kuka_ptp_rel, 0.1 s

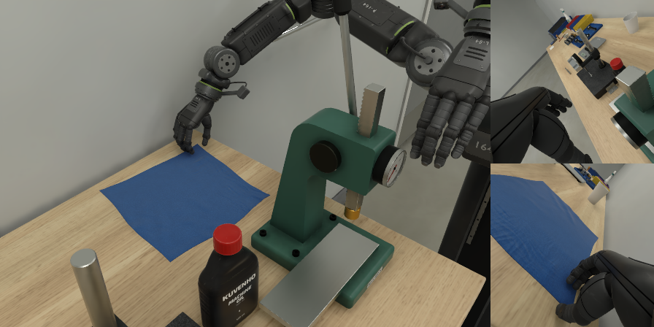R joints 31 112 -59 94 126 -28 -25, 381 -604 914, 0 0 -100, 100 -6 0, 30, tips 13 18 104, 18 61 105, 3 61 106, -10 61 102, -23 63 92. L joints 145 6 -108 85 110 -77 74, 470 -67 1217, 0 0 -100, -100 0 0, 81, tips 13 10 103, 18 -89 104, 3 -90 105, -11 -90 102, -24 -88 86. Torso joints 667. Camera 964 60 1513, -60 -53 -60, -66 75 0

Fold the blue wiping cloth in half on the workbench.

R: PTP_REL {A1 0.02, A2 -0.09, A3 -0.04, A4 -0.09, A5 0.01, A6 -0.01, A7 -0.06}
R: GRIP(30.4)
L: PTP_REL {A1 -0.04, A2 -0.12, A3 0.00, A4 -0.15, A5 0.01, A6 -0.02, A7 -0.04}
